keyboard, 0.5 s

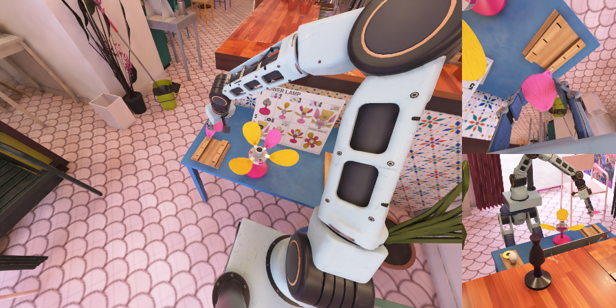R -59 516 520, -13 90 42, -85 12 -51, 64. Base. Camera 732, 0 83 56, 100 0 0

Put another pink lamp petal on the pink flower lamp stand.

> d21 r14 s18 k10 e40 j24 x6
